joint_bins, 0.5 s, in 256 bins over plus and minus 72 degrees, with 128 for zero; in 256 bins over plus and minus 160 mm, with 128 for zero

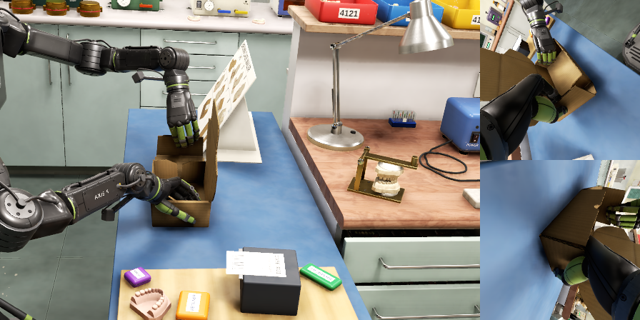R joints 43 42 -66 100 37 -34 -46, 552 -115 24, 77 -10 -63, 3 99 -13, 5, tips 12 35 123, 21 56 124, 3 54 125, -12 52 121, -28 55 109. L joints 62 34 -57 84 82 -77 -57, 536 132 109, 21 12 -97, 5 99 13, 0, tips 15 -37 124, 21 -49 125, 5 -50 124, -12 -50 122, -28 -51 110. Torso joints 439. Base. Camera 456 -1359 778, 15 89 -43, 99 -13 8

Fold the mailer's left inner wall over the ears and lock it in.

128 128 128 128 128 128 128 0 128 128 128 128 128 128 128 128 128 128 128 128 128 128 128 138 113 118 126 114 119 144 0 128 128 128 128 128 128 128 128 128 128 128 128 128 128 128 128 128 128 128
